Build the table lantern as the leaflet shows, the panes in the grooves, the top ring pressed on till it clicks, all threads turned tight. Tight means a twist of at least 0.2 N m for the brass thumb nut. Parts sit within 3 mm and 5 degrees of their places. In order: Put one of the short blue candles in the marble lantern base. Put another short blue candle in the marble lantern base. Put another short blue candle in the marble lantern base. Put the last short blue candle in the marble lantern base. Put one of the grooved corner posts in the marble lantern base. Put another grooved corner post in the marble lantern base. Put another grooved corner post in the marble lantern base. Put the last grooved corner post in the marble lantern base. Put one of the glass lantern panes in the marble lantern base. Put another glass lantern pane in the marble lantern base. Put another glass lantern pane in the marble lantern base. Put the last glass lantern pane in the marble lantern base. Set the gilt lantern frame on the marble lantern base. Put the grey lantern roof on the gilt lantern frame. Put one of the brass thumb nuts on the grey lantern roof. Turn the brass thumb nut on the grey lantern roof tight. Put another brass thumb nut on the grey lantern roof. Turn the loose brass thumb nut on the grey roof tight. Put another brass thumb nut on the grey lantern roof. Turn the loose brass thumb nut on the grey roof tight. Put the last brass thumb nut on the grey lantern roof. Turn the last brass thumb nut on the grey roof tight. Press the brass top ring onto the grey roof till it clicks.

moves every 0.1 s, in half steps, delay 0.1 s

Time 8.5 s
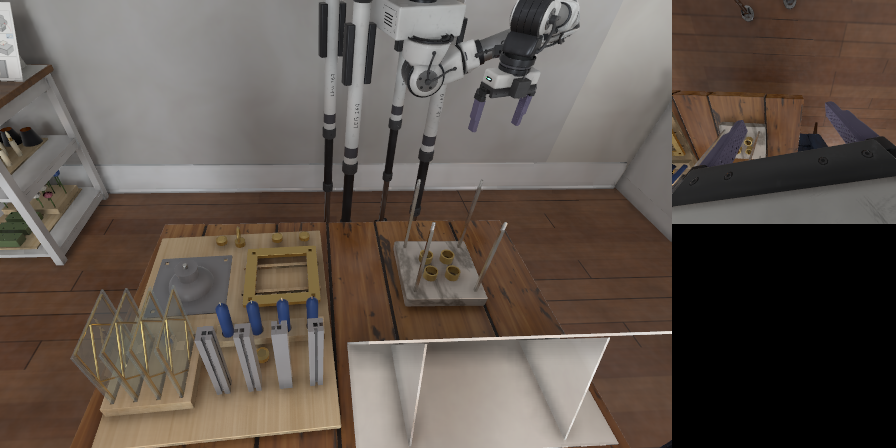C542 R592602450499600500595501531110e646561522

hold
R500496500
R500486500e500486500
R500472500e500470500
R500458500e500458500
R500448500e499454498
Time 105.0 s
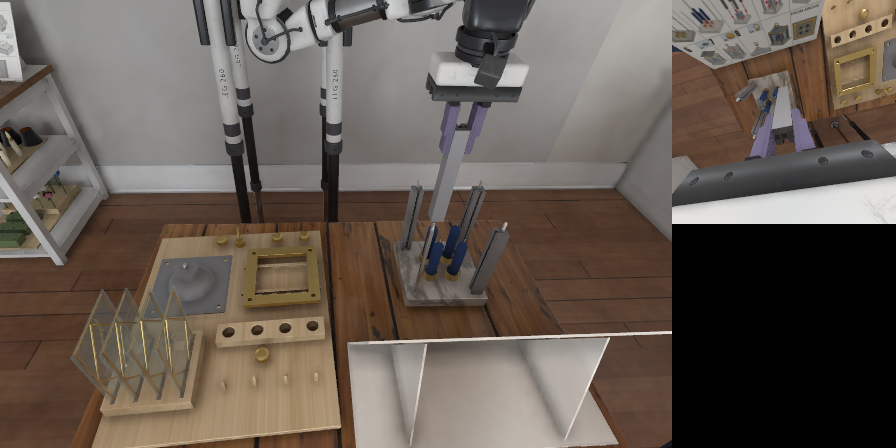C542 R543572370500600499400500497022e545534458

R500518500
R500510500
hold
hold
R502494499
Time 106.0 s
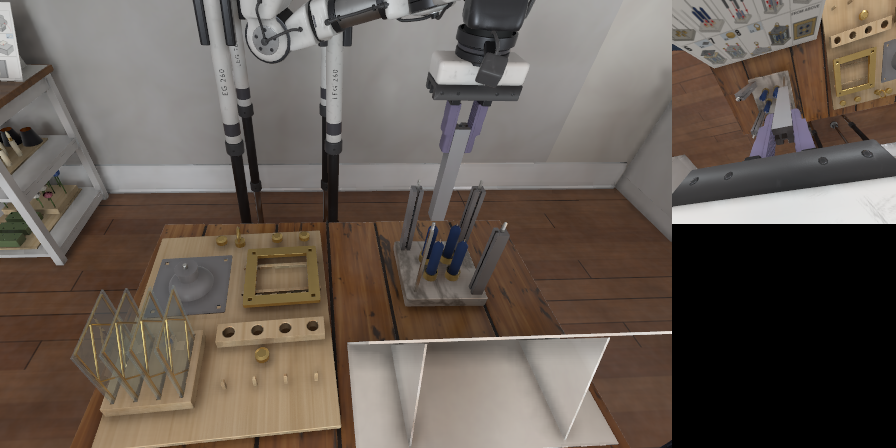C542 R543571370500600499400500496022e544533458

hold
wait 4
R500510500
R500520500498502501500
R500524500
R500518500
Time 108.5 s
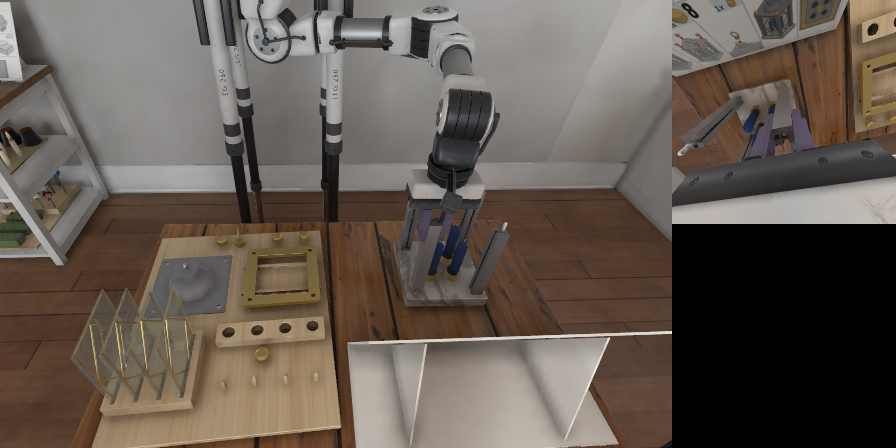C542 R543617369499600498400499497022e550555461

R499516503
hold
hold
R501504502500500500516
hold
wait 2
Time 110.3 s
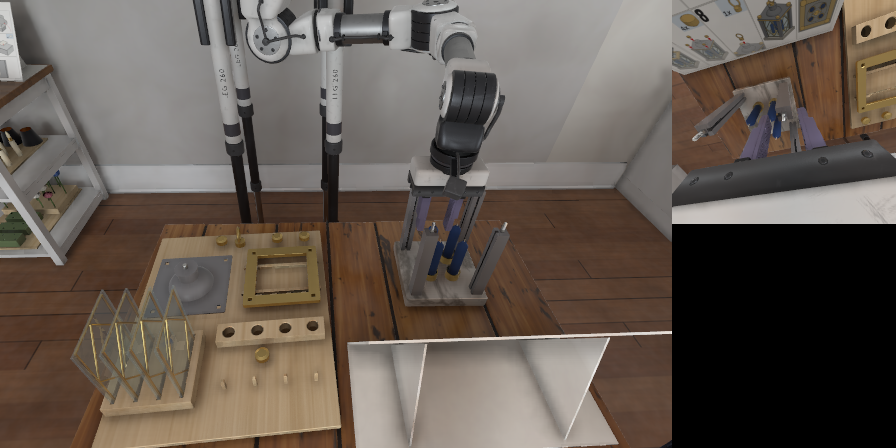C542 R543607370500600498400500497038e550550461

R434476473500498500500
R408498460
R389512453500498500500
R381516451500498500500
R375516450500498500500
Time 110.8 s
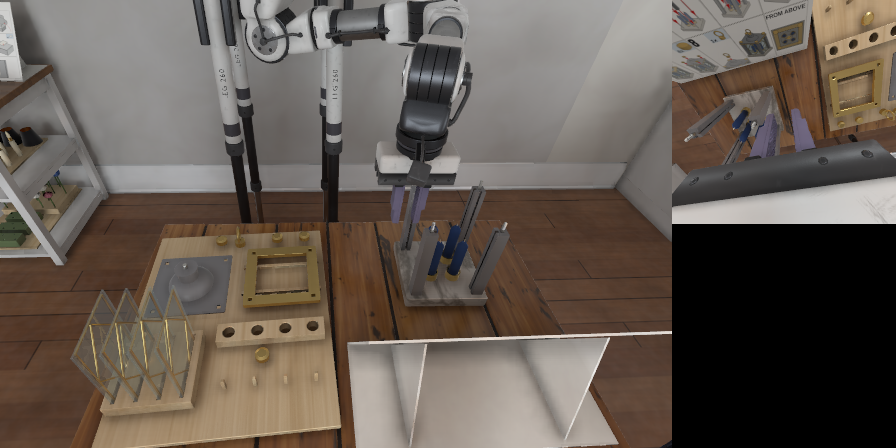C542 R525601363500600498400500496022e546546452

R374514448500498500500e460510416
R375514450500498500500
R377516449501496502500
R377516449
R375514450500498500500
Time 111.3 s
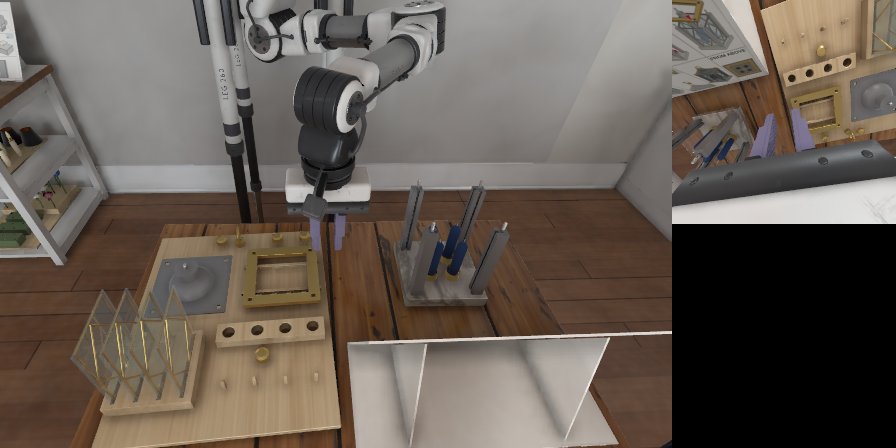C542 R493604350500600499400500494022e535547431

R375514450
R377516449498498501500
R377516449498496501500
R378516450
R383514454500498500500
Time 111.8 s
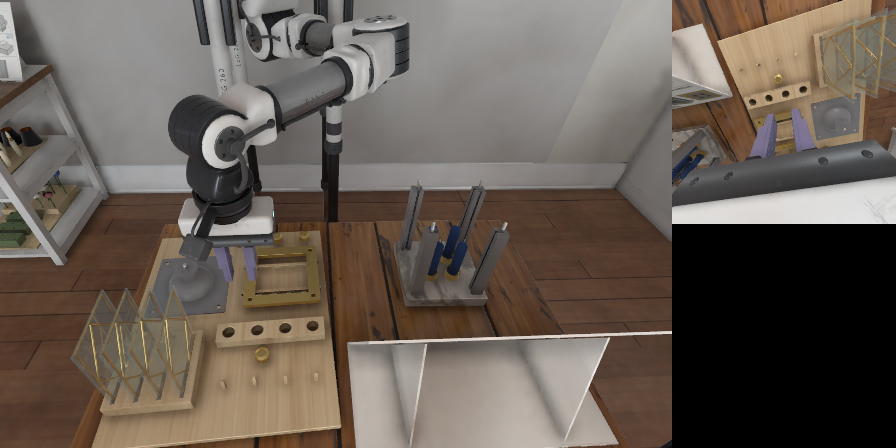C542 R462608338499600499400499491022e515549411

R395514459
R422516468
R452518480498498501500
R478512490
R492506495
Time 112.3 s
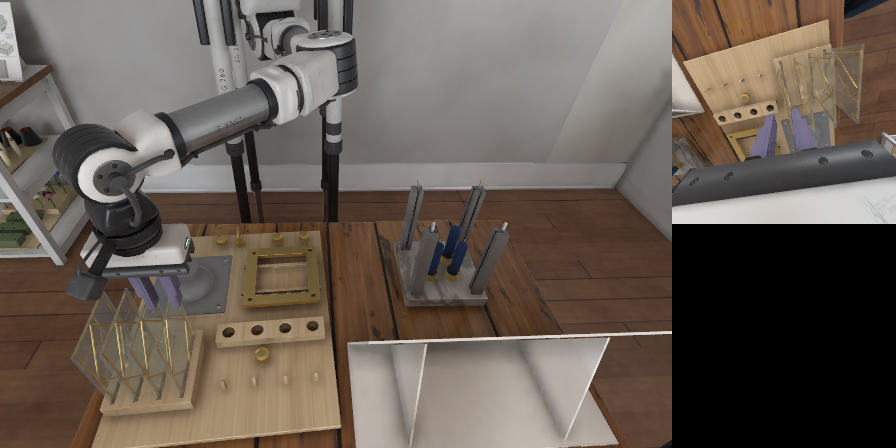C542 R438612329499600500401499490022e495552400

hold
hold
hold
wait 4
R501518497
R501536494
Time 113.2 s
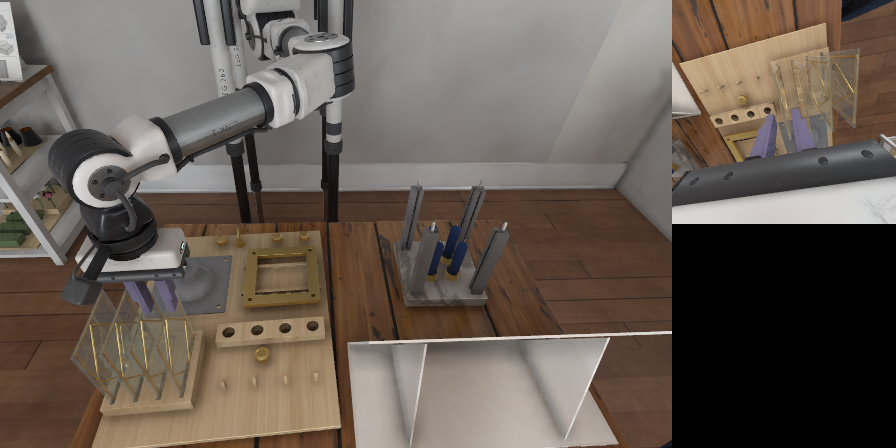C542 R437613328499600499401499489022e495553399

R501554494502502499500
R501556497
R502552499
R500540500
R500524500
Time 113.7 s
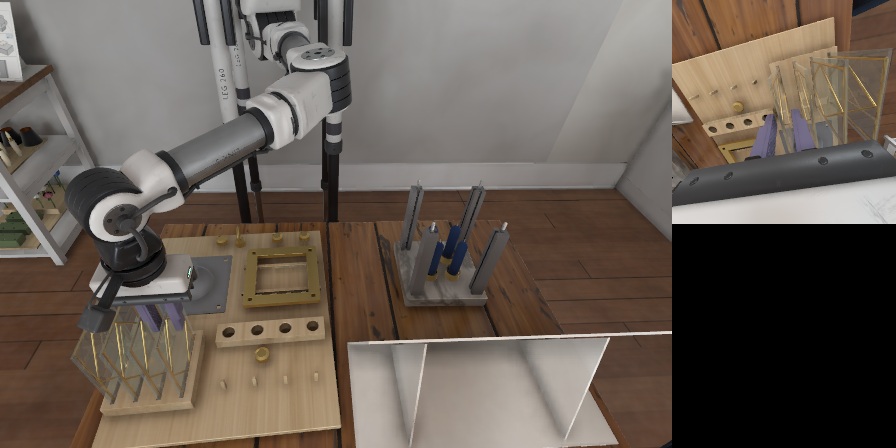C542 R438625327499600500400499490022e494559398

hold
hold
R500498500500500500478
hold
hold
hold
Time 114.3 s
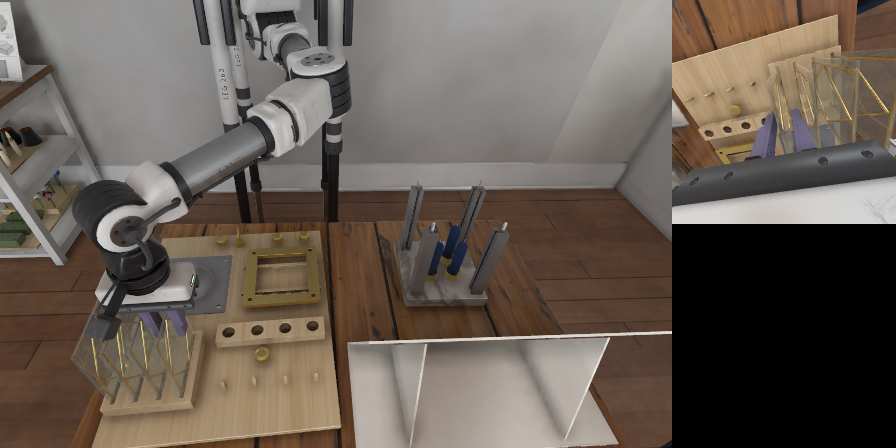C542 R438628327499600500400499490022e494560398

hold
hold
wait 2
R500496500
R500490500
R500488500
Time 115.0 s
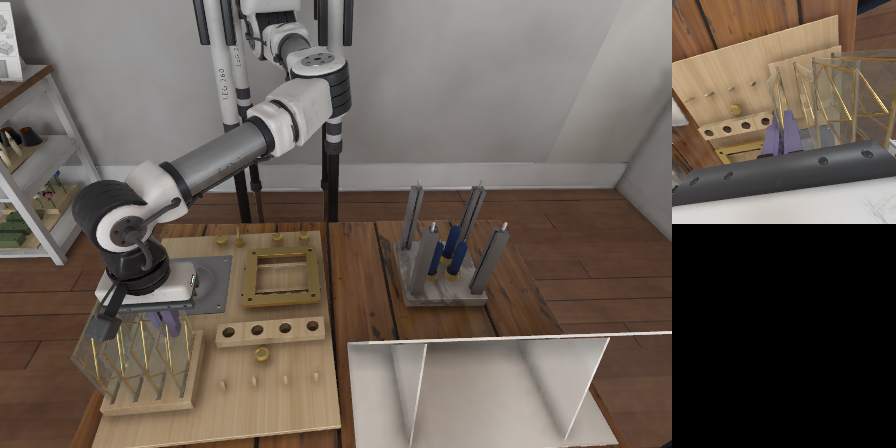C542 R438628327499600500401499490003e494560398

R500486500
R500484500
hold
hold
hold
hold
hold
hold
hold
hold
hold
R500482500
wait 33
R500482500
hold
hold
hold
hold
hold
hold
hold
hold
hold
hold
hold
hold
hold
hold
hold
hold
hold
hold
hold
hold
hold
hold
hold
hold
hold
hold
hold
hold
hold
hold
hold
R500482500
hold
hold
hold
hold
hold
hold
hold
hold
hold
hold
hold
hold
hold
hold
hold
hold
hold
R500482500
hold
hold
hold
hold
hold
hold
hold
hold
hold
hold
hold
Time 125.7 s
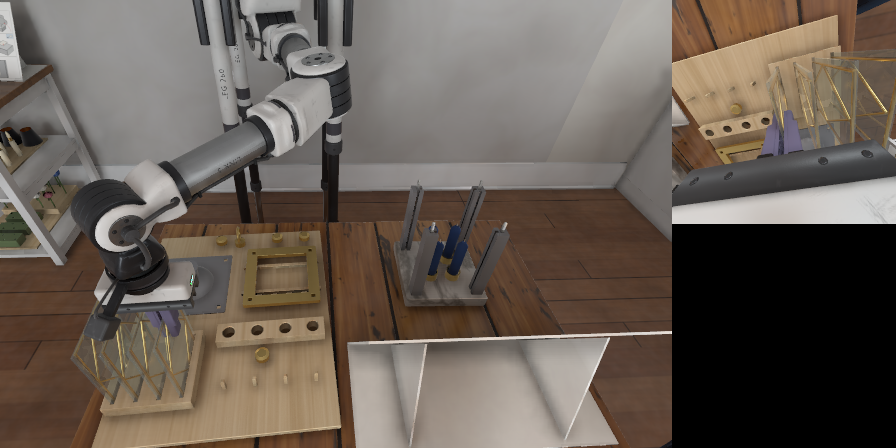C542 R438627327499600500401499490003e494560398

hold
hold
hold
hold
hold
R500482500
hold
hold
hold
hold
hold
hold
hold
hold
hold
hold
hold
hold
hold
hold
hold
hold
R500482500
hold
hold
hold
hold
hold
hold
hold
hold
hold
hold
hold
hold
hold
hold
hold
hold
R500482500
hold
hold
hold
hold
R500480500
hold
hold
hold
hold
hold
hold
hold
hold
hold
hold
hold
hold
hold
hold
hold
hold
hold
hold
hold
hold
hold
hold
hold
hold
hold
hold
hold
hold
hold
R500480500
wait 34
R500480500
hold
hold
hold
hold
hold
hold
hold
hold
hold
hold
hold
hold
hold
hold
hold
hold
R500480500
hold
hold
hold
hold
hold
hold
hold
hold
hold
hold
hold
hold
hold
hold
hold
hold
R500480500
hold
hold
hold
hold
hold
hold
hold
hold
hold
hold
hold
hold
hold
hold
hold
hold
hold
R500480500
hold
hold
hold
hold
hold
hold
hold
hold
hold
hold
hold
hold
hold
hold
hold
hold
hold
R500480500
hold
hold
hold
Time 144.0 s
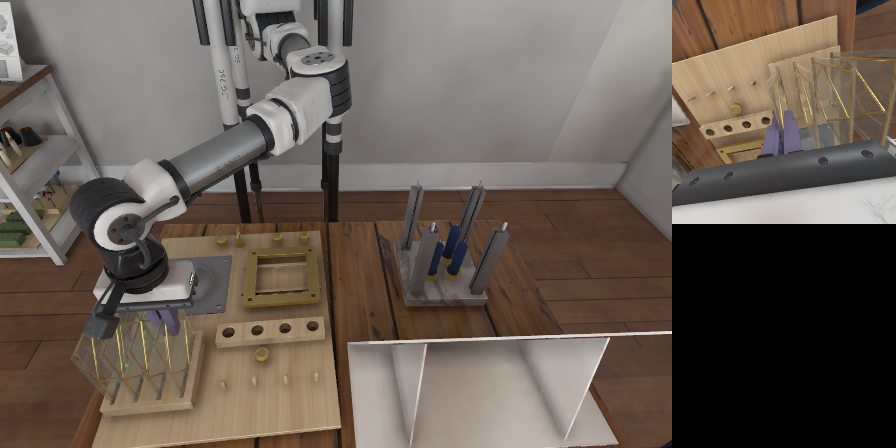C542 R438626327499600500400499490003e494559398

hold
hold
hold
hold
hold
hold
hold
hold
hold
R500478500
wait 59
R500478500
hold
hold
hold
hold
hold
hold
hold
hold
hold
hold
hold
hold
hold
hold
hold
hold
hold
hold
hold
hold
hold
hold
hold
hold
hold
hold
hold
hold
hold
hold
hold
hold
hold
hold
hold
hold
hold
hold
hold
R498478501
hold
hold
hold
hold
hold
R500480500498500501500
hold
hold
hold
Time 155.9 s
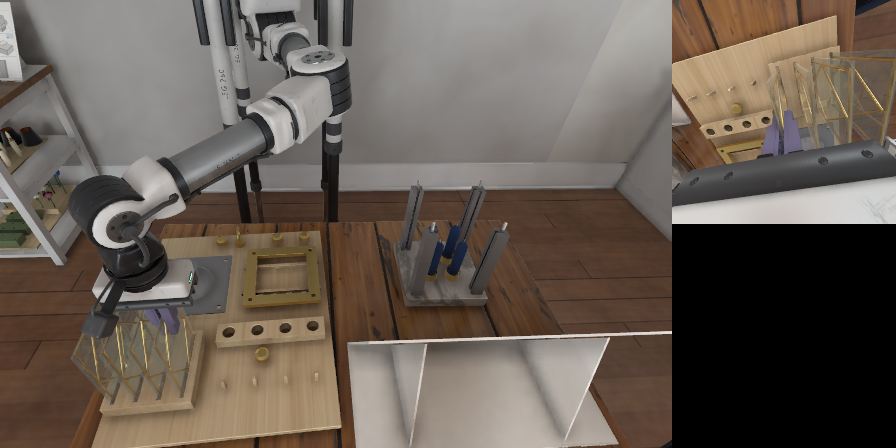C542 R438626327500600500400500490003e494559398

hold
hold
hold
hold
hold
hold
hold
hold
hold
hold
hold
hold
hold
hold
hold
hold
hold
hold
hold
hold
hold
hold
hold
hold
hold
hold
hold
hold
R500480500
hold
hold
hold
hold
hold
hold
hold
hold
hold
hold
hold
hold
hold
hold
hold
R500478500
hold
hold
R500480500
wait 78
R498480501
hold
hold
hold
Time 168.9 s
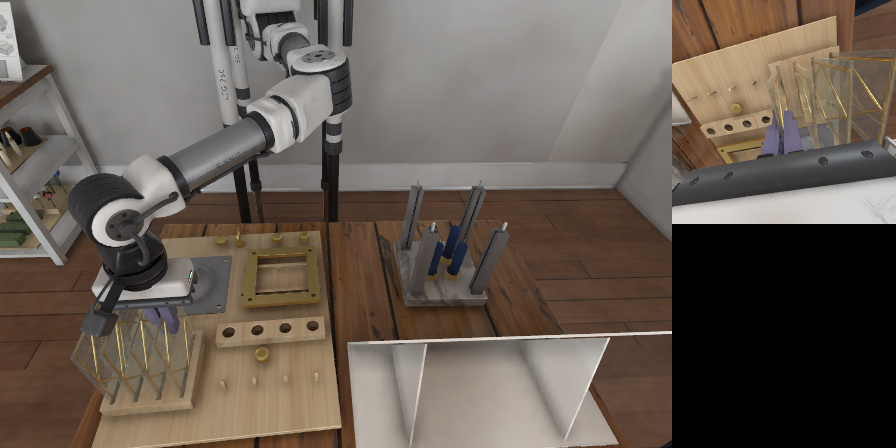C542 R438625327500600500401500490003e494558399

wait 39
R501480502
hold
hold
R500482500
R500482500500500500500
hold
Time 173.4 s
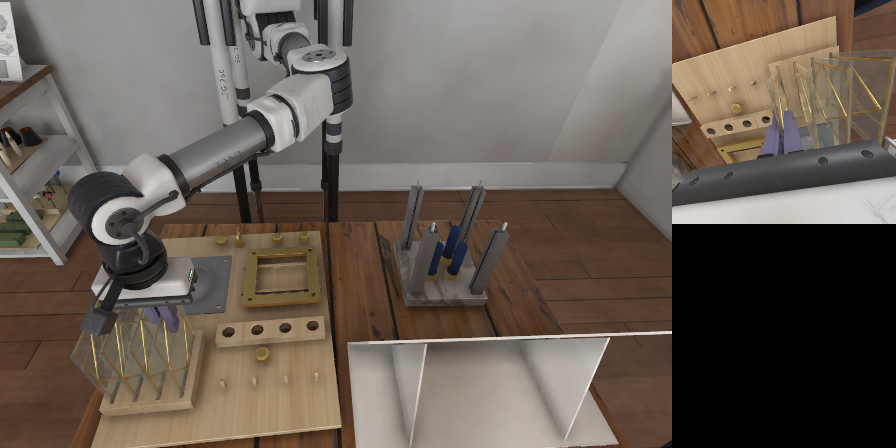C542 R438625327499600499401499490003e494558399

hold
hold
hold
hold
hold
hold
hold
hold
hold
hold
hold
R501484502
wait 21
R498482501
hold
hold
hold
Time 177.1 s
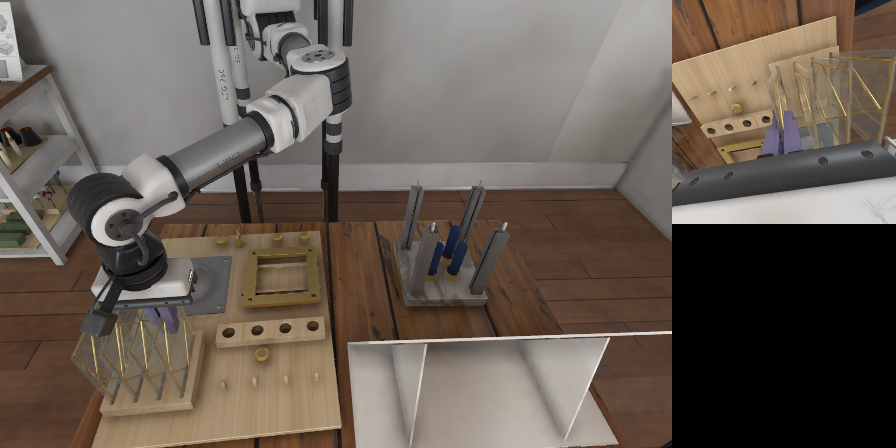C542 R438625327500600500401500490003e494558398

hold
hold
hold
hold
hold
hold
hold
hold
hold
R501482502
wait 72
R499482503
hold
hold
hold
hold
hold
hold
hold
hold
hold
hold
hold
hold
hold
hold
hold
hold
hold
hold
hold
hold
hold
hold
hold
hold
hold
hold
hold
hold
hold
hold
hold
hold
hold
hold
hold
hold
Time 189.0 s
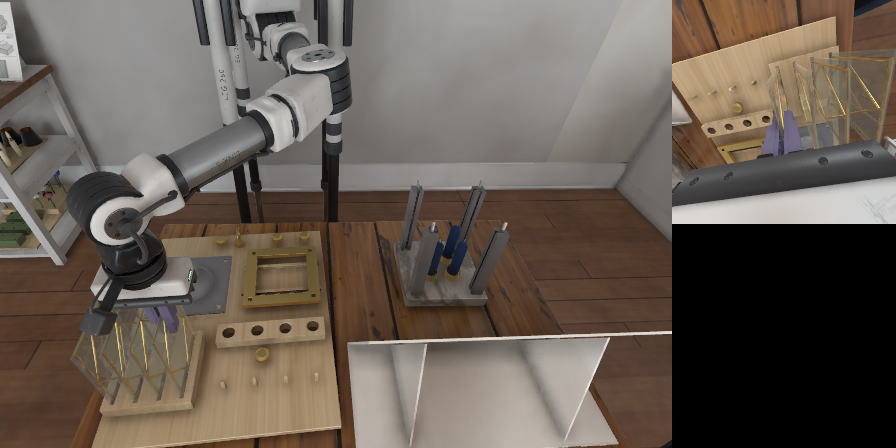C542 R438625327500600500401500490003e494558399

hold
hold
hold
R501482502
hold
hold
hold
hold
hold
hold
hold
hold
hold
hold
hold
hold
hold
hold
hold
hold
hold
hold
hold
hold
hold
hold
hold
hold
hold
hold
hold
hold
hold
hold
hold
hold
hold
hold
hold
hold
hold
hold
hold
hold
hold
R499482503
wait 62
R501482502
hold
hold
hold
hold
hold
hold
hold
hold
hold
hold
hold
hold
hold
hold
hold
hold
hold
hold
hold
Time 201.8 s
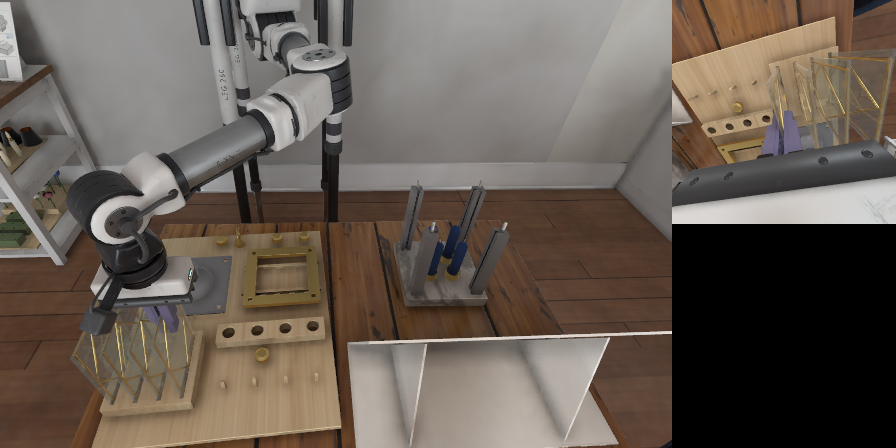C542 R438624327499600500401499490003e494558399

hold
hold
hold
hold
hold
hold
hold
hold
hold
hold
hold
hold
hold
hold
R499482503
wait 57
R501482502
hold
hold
hold
hold
hold
hold
hold
hold
hold
hold
hold
hold
hold
hold
hold
hold
hold
hold
hold
hold
hold
hold
hold
hold
hold
hold
hold
hold
hold
hold
hold
hold
hold
R499482503
hold
hold
hold
hold
hold
hold
hold
hold
hold
hold
hold
hold
hold
hold
hold
hold
hold
hold
hold
hold
hold
hold
hold
hold
hold
hold
hold
hold
hold
hold
hold
hold
hold
hold
hold
hold
hold
hold
hold
hold
hold
hold
hold
hold
hold
hold
hold
hold
hold
hold
hold
hold
hold
hold
hold
hold
R501482502
hold
hold
hold
hold
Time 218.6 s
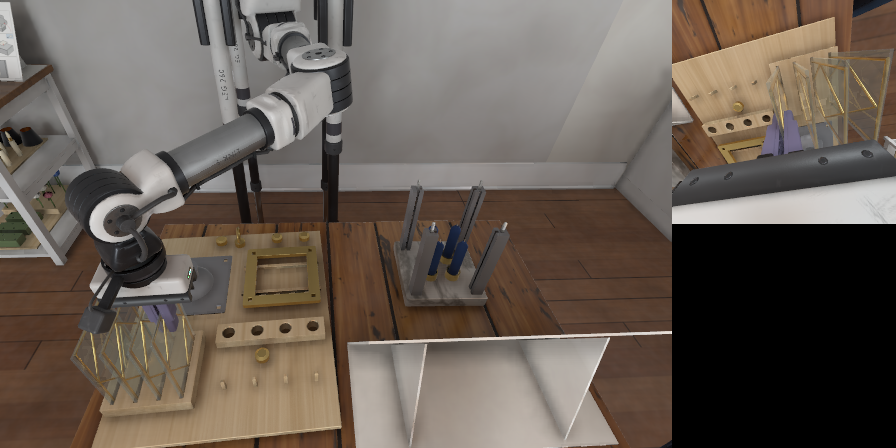C542 R438624327499600500401499490003e494558399

hold
hold
hold
hold
hold
hold
hold
hold
hold
hold
hold
hold
hold
hold
hold
hold
hold
hold
hold
hold
hold
hold
hold
hold
R499482503
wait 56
R501482502
hold
hold
hold
hold
hold
hold
hold
hold
hold
hold
hold
hold
hold
hold
hold
hold
hold
hold
hold
hold
hold
hold
hold
hold
hold
hold
hold
hold
hold
hold
hold
hold
hold
R499482503
hold
hold
hold
hold
hold
hold
hold
hold
hold
hold
hold
hold
hold
hold
hold
hold
hold
hold
hold
hold
hold
hold
hold
hold
hold
hold
hold
hold
hold
hold
hold
hold
hold
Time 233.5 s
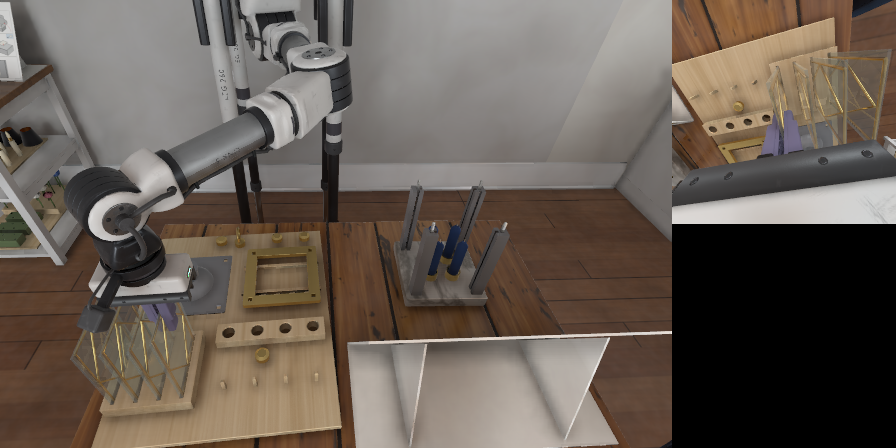C542 R438623327500600500401500490003e494557399

hold
hold
hold
hold
hold
hold
hold
hold
hold
hold
hold
hold
hold
hold
hold
hold
hold
hold
hold
hold
hold
hold
hold
hold
hold
hold
hold
hold
hold
hold
hold
hold
hold
hold
hold
hold
hold
hold
hold
hold
hold
hold
R501482502
hold
hold
hold
hold
hold
hold
hold
hold
hold
hold
hold
hold
hold
hold
hold
hold
hold
hold
hold
hold
hold
hold
hold
hold
hold
hold
hold
hold
hold
hold
hold
R499482503
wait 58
R501482502
hold
hold
hold
hold
hold
hold
hold
hold
hold
hold
hold
hold
hold
hold
hold
hold
hold
hold
hold
hold
R499482503
hold
hold
hold
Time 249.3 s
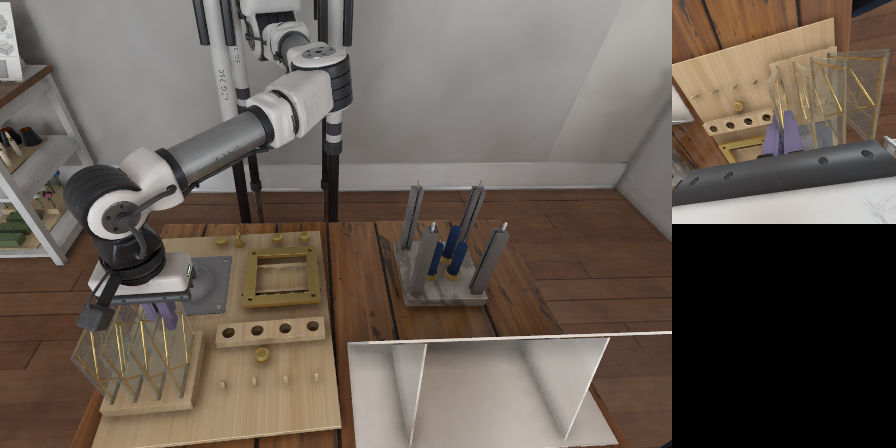C542 R438623327500600500401500490003e494557399

hold
hold
hold
hold
hold
hold
hold
hold
hold
hold
hold
hold
hold
hold
hold
hold
hold
hold
hold
hold
hold
hold
hold
hold
hold
hold
hold
hold
hold
hold
hold
hold
hold
hold
hold
hold
hold
hold
hold
R501482502
hold
hold
hold
hold
hold
hold
hold
hold
hold
hold
hold
hold
hold
hold
hold
hold
hold
hold
hold
hold
hold
hold
hold
hold
hold
hold
hold
hold
hold
hold
hold
hold
hold
hold
hold
hold
hold
hold
hold
R499482503
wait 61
R501482502
hold
hold
hold
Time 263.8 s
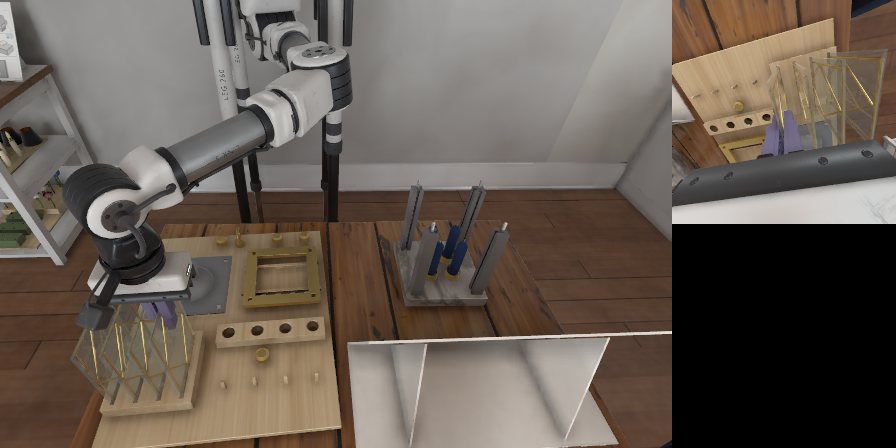C542 R438622327499600500401499490003e494557399

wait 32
R499482503
hold
hold
hold
hold
hold
hold
hold
hold
hold
hold
hold
hold
hold
hold
hold
hold
hold
hold
hold
hold
hold
hold
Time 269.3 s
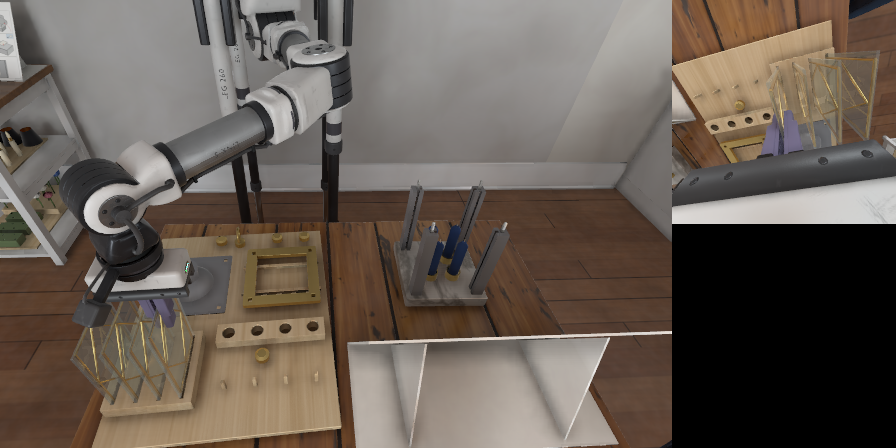C542 R438619327499600499401499490003e494556399

hold
R502504499
hold
hold
hold
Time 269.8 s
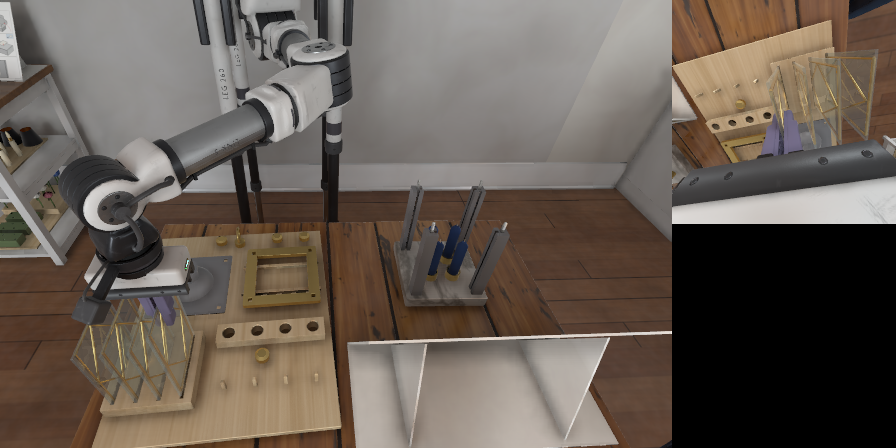C542 R438620327499600499401499490003e494556399

hold
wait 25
R500494500
R500488500
R500486500
R500490500
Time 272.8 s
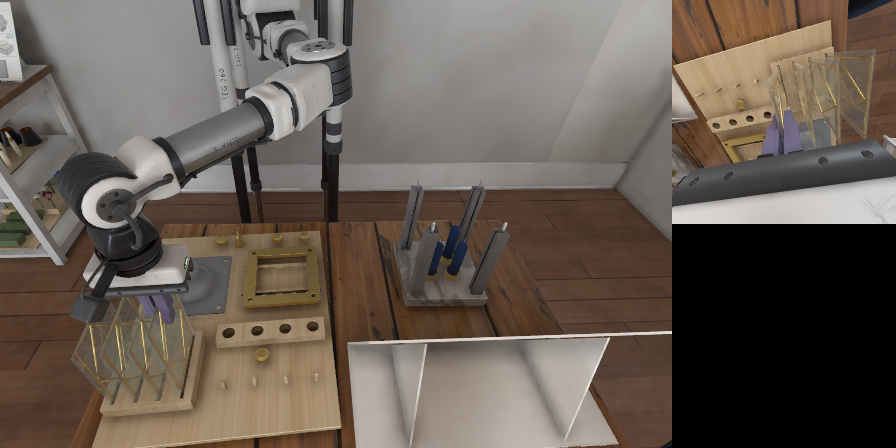C542 R438618327500600499401499490003e494555399

hold
hold
hold
R504472502500498500500
R513448506500496500500
R540436515500486500500
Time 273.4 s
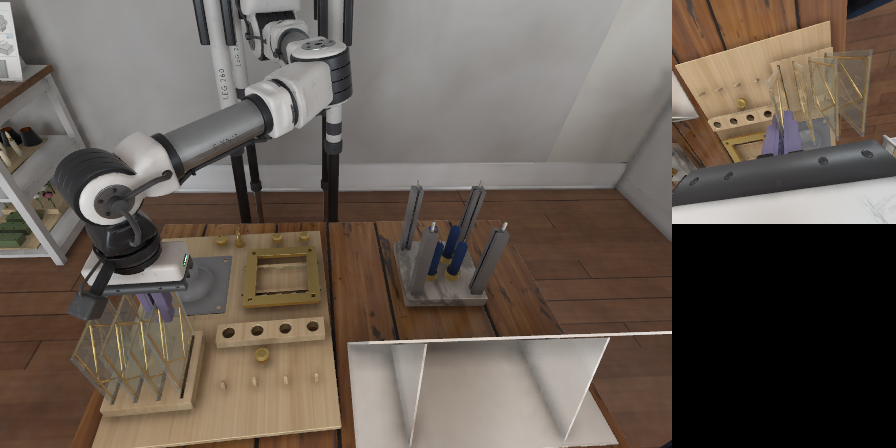C542 R438616327500600500401500490003e494554399

R570444525500476500500
R598448534500466500500
R615450542500460500500
R622450545500456500500
R623452547500456500500e585478570
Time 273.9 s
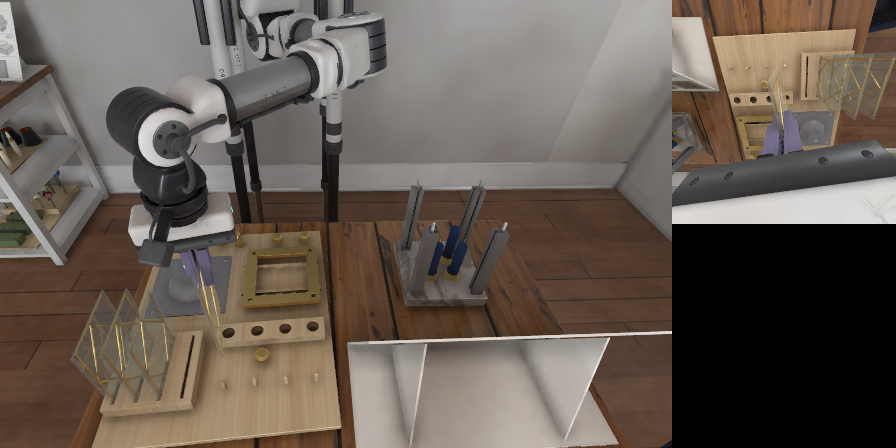C542 R457602334500600499405499468003e510545408

R624452546500456500500e576478571
R623452544501456502500e567472574
R623452544503456501500e557470573
R623454547502456499500
R622452545500456500500
